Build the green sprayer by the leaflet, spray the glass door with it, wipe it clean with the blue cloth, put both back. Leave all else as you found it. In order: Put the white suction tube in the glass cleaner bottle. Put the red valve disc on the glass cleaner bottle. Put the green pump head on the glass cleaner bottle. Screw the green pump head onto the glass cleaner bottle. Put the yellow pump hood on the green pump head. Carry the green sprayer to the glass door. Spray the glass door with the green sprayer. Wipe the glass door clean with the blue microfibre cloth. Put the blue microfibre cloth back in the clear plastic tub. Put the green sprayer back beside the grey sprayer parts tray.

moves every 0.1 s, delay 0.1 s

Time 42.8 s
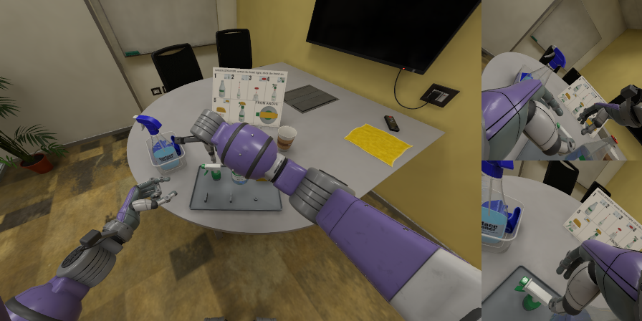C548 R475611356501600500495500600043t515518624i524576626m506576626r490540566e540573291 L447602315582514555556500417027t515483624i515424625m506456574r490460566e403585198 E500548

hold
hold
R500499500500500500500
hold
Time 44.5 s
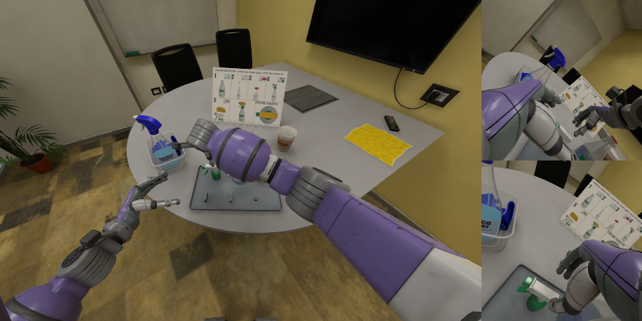C548 R474615356501600500502500600043t515518624i524576626m506576626r490540566e538572291 L447602315582514555556500417096t515512623i521396625m504394625r487394621e403585198 E500548

R500524500499500501500t500502500r500500499e502497501
R500522499t500503499i500498499m500498499e501497501
R500519499t501506499i500496499m500496499r500500498e500498501
R500515500t500501500i500499500m501500500r500500501e500500501
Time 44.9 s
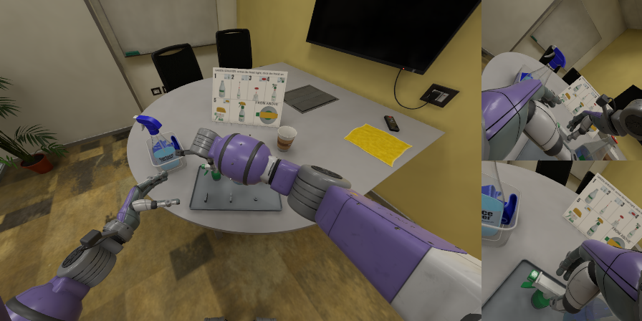C548 R474624357500600500502500600035t515522624i523572625m506572625r490540565e538571292 L447602315582514555556500417096t515512623i521396625m504394625r487393622e403585198 E500548

R500508500t500504500i500498500m500499500r500500499e499500501
R500503500t500497501i500501501m500501501r500500502
Rr500500501
hold
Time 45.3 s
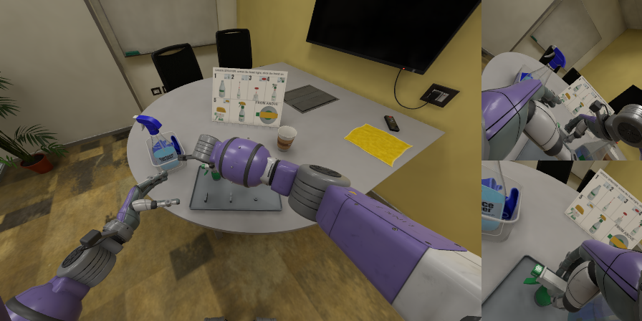C548 R474627357500600500502500600030t515526624i523570625m506571625r490540565e538571292 L447602315582514555556501417096t515512623i521396625m504394625r487393622e403585198 E500548

Rt500503500i500497500m500497500
Rt500506500i500494500m500495500
Ri500494500m500495500
Rt500505500i500494500m500495500
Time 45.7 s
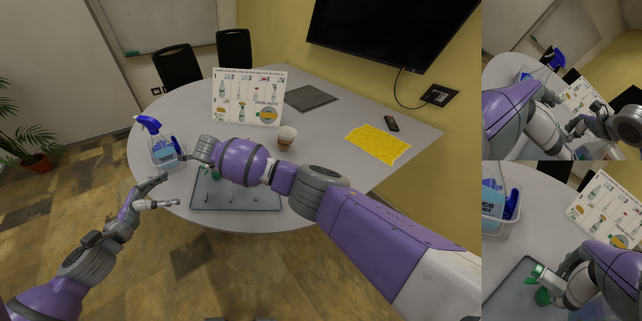C548 R474628356500600499502501600025t515527625i523567626m506568625r490540566e538571292 L447602315582514555556500417096t515512623i521396625m504394625r487393622e403585198 E500548

Rt500505500i500494500m500495500
Rt500505500i500494500m500495500
Rt499505500m500495500
Rt500502499i500497499m500499499
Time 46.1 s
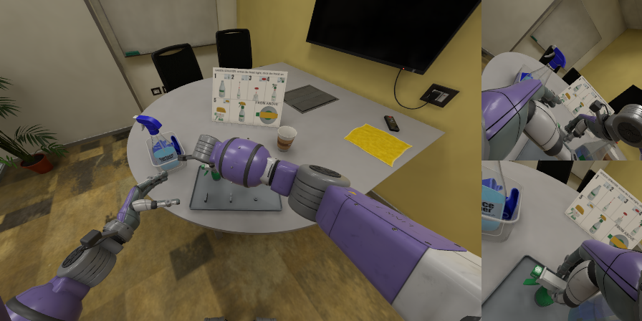C548 R474627356500600500502500600016t515531625i524561626m506562626r490540566e538571292 L447602315582514555556500417096t515512623i521396625m504394625r487393622e403585198 E500548

Rt500508497i499495498m500497498r500500499
Rt501515495i499492497m500494497r500500497
R500499500t502519494i499490497m500492497
R500491500r500500497e503493505
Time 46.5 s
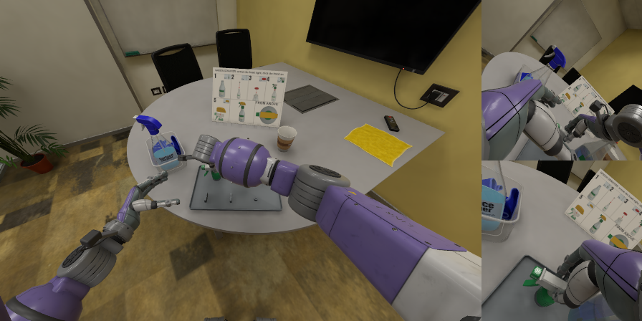C548 R474628356500600499502501600014t515532624i524560626m506561625r490540564e538571292 L447602315582514555556500417096t515512623i521396625m504394625r487393622e403585198 E500548

R500481500r500500497e506486509
R500474500m499492497e506484510
R500469500t503518494r500500497e505485508
R500460500e505483509
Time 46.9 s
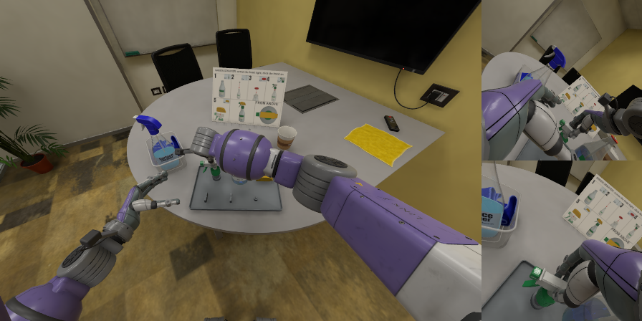C548 R474619356500600500502500600013t515532624i525560626m507561625r490540561e540566295 L447602315582514555556500417096t515512623i521396625m504394625r487393622e403585198 E500548

R500450501r500501497 L501501501
R500443501 L509506507
R501443500 L518512515
R503443500i497490496r500501498 L528519523
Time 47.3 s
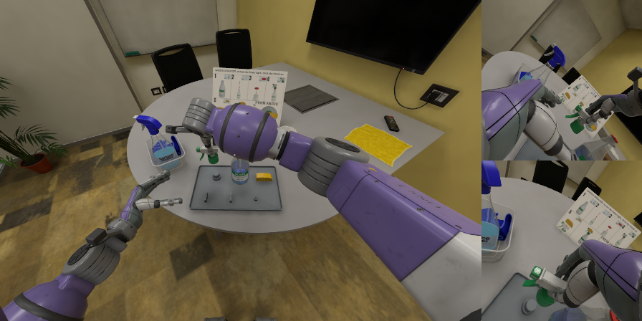C548 R474599357499600500502500600013t515532624i525560626m506561625r490541558e542559299 L449604317582514555556500417096t515512623i521396625m504394625r487393622e404586199 E500548

R508445500500499500500e507472509 L536523529
R521455499500493500500 L540525531
R535465498500487500500 L541526532
R547479497499486500500 L542527533499500500500
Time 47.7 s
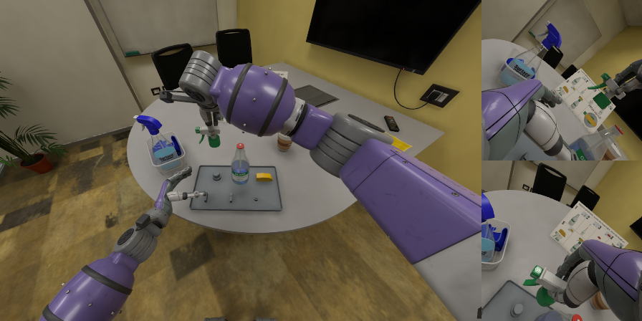C548 R480578356499600500495500600013t515532624i523560626m506561625r490542556e547549302 L464613329582513555556501417096t515512623i521396625m504394625r487393622e413597211 E500548

R550490496499488500500 L542526533
R542501497499493499500 L541522531
R530506498 L540516528
R516506499 L540512528
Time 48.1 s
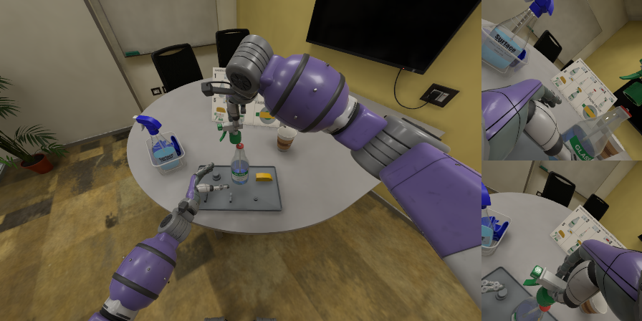C548 R497575355500600500482500598013t515532624i523560626m506561625r490542556e566549300 L481623342583513555555500417096t515512623i521396625m504394625r487393622e430606225 E500548

R506503500500500500500 L537509526
L532506522
L526504517
L521504514
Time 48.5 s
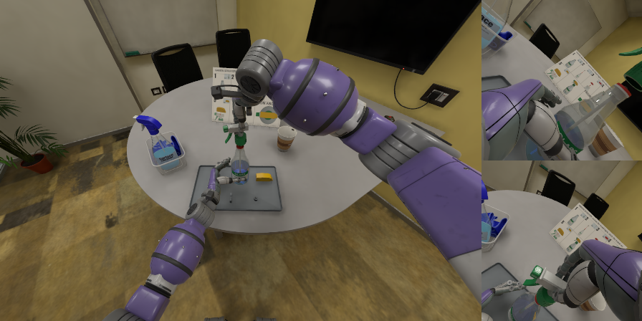C548 R500576355500600500481500598013t515532624i523560626m506561625r490542556e570550298 L496626352582513555555500417096t515512623i521396625m504394625r487393622e446608235 E500548

L518504512
L511502507
L504501502
hold
